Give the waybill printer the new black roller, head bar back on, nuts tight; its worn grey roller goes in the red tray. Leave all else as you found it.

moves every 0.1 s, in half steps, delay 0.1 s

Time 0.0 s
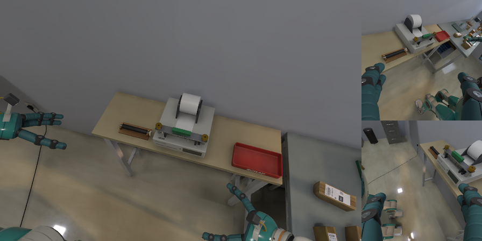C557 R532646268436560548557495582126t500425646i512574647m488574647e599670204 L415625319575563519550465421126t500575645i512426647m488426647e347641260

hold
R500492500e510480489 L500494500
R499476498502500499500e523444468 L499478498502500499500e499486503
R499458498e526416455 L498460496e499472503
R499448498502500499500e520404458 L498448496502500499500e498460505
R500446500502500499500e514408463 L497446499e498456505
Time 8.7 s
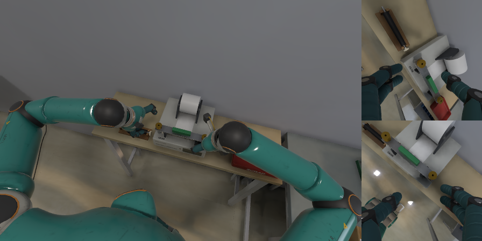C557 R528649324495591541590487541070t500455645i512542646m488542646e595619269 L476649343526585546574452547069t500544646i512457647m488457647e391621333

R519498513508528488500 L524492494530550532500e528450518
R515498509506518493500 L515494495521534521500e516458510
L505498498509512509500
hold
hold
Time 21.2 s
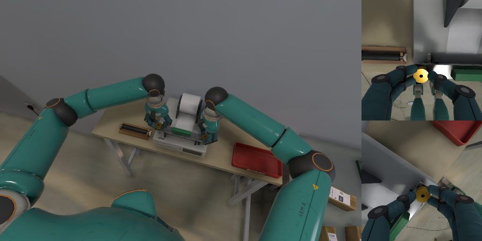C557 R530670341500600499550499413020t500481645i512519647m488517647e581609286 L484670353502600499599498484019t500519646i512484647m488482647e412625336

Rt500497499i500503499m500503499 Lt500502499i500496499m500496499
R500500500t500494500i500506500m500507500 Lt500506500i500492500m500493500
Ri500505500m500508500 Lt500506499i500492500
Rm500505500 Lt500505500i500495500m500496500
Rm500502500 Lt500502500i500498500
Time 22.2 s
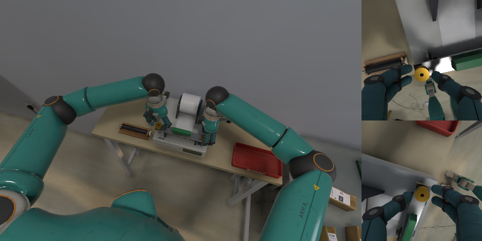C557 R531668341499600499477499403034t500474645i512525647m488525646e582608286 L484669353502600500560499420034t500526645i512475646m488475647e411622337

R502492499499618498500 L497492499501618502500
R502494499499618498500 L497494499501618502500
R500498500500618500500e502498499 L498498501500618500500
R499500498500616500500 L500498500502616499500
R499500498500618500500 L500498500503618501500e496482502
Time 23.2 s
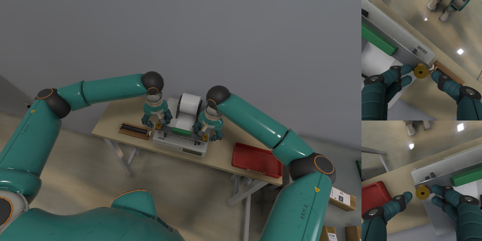C557 R531668340500600500429500570034t500474645i512525647m488525646e582610285 L483668353501600499401501490034t500526645i512475646m488475647e409615338

R499498498500618500500 L501500502503618501500
R500500500500618500500 L501500502503618501500e500486500
R498502501500618500500 L501500502501618502500
R498500501500618500500 L501500502501618502500
R498504501500618500500 L502504499500618500500
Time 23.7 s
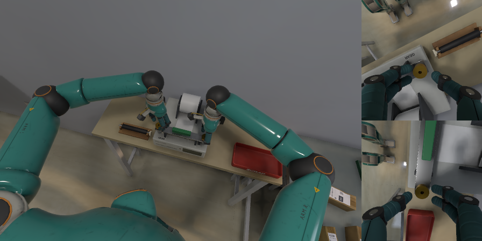C557 R531667340500600500543500591034t500474645i512525647m488525646e582611285 L483668353501600499458501591034t500526645i512475646m488475647e410613338

R498506501500616500500e499504503 L503504501502618499500
R498508501500616500500 L501506502503616501500
R500508500500618500500 L500508500503616501500
R500508500500618500500 L502508499503618501500e500492500
R501506502500618500500t500504500i500495500m500495500 L502508499501618502500t500495500i500504500m500505500e500490500
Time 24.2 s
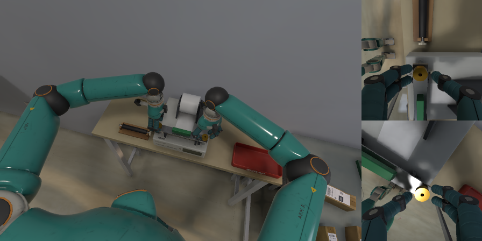C557 R530669340500600500599500513034t500474645i512525647m488525646e582614285 L484670353501600500553500585034t500526645i512475646m488475647e410612338

R499504503500616500500 L502502499501618502500
R498502501500590500500t500504500i500495500 L500502500500592500500i500504500m500505500
R500500500500544500500t500504500i500495500m500495500 L500500500500544500500t500495500i500504500m500505500
Rt500504500i500495500m500495500 Li500504500m500505500
Rt500504500i500495500 Lt500495500i500504500m500501500
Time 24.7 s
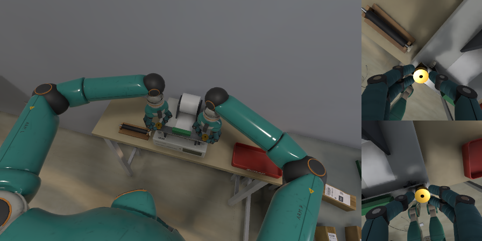C557 R530670341500600500587500452022t500479645i512518647m488519647e581616285 L484670353501600499593499536022t500520646i512481646m488481647e410611339

Rt500499500i500494500m500501500 Lt500501500i500504500
R500500500500474500500t500505498i500496498m500496498 L500500500500472500500i500504501
R500500500500426500500t500516494i500489495m500488496e501488502 L498500501499426498500i500504500
R500500500500394500500t500524489i500483492m500483493 L500500500499394498500t500494498i500502499m500505498
R499498498500384500500t500519492i500487494m500487495 L500500500499384498500t500484494i500509496m500513496
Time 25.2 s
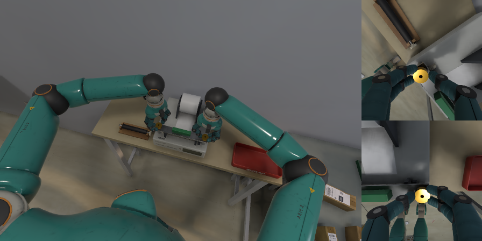C557 R530670341500600499600500508018t500481645i512516646m488517646e581614286 L483670353501600500557500582019t500519645i512485646m488480647e409612338

R501498497500382500500t500519492i500486495m500486495 L500500500499382498500t500475489i500516493m500520493e500502500
R501498497500382500500 L502500499497382499500t500475487i500519491m500522491
R502498499500382500500 L502498499497382499500t500476488
R504498498500382500500t500521491i500484494m500484494e504488498 L502498499499382498500m500523491
R504498498500382500500t500522490i500483493m500482493 L504498498499382498500i500518492
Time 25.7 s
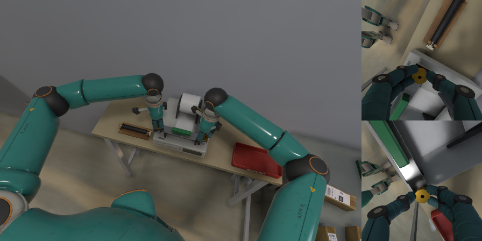C557 R530670340500600500536500593018t500482645i512516646m488517646e582613285 L483671353501600499452501588016t500516644i512486646m488481647e409614338

R504498500498382501500t500525488i500481491m500480492 L503498501499384498500
R504498500498382501500i500480491 L503498503500384500500e502504499
R504498500500382500500 L503498503500382500500
R505498502500382500500i500481492 L504498505499380498500
R503498503500382500500e502490499 L502498505499380498500
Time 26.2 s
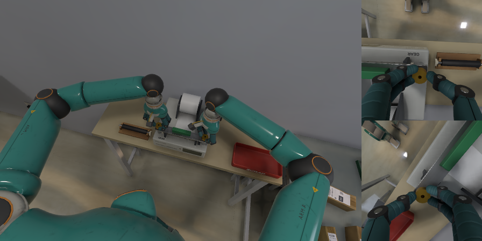C557 R531670340500600500432500573017t500482645i512516646m488517646e582612285 L483670352502600499400502496016t500516644i512486646m488481647e409617338

R503498503500384500500 L502498505500382500500
R503498503498384501500 L501498506500382500500e502504499
R502498504498382501500 L499500507500380500500
R502498504500382500500 L499500507500382500500
R502498504502382499500e501492502 L497498508500382500500
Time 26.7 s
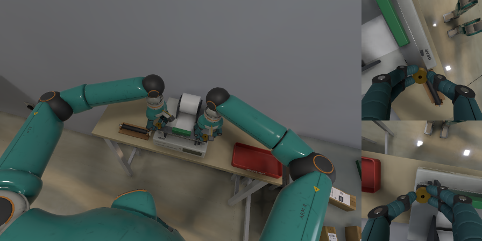C557 R531670340499600499402499482017t500482645i512516646m488517646e582610285 L484670352501600499450500414016t500517644i512486646m488481647e410620337

R500498504500382500500 L496500506500382500500
R499498503500384500500 L496500506500382500500e499508498
R499498503500384500500 L495500504500380500500
R499498503500382500500 L493500503498380501500
R498498501500382500500e498492501 L493500503497382499500
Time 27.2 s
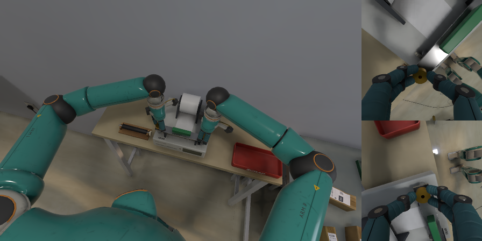C557 R531670341499600499472499404017t500482645i512516646m488517646e582609286 L485670353502600500556499417016t500517645i512486646m488482647e411623337

R498498501502382499500t500512495i500490496m500489496 L494500501498382501500t500487495i500509497m500511496
R498498501502382499500t500501500i500500501m500499500 L494500501498382501500t500499500i500500501m500500501
R497498499500408500500t500499500i500501500m500501500 L495500498498408501500t500501500i500498500m500498500
R498500501500456500500t500498500i500502500m500503500 L497500497500456500500t500502500i500497500m500497500
R500500500t500497499i500503499m500504500 L497502497t500502499i500496499m500496499
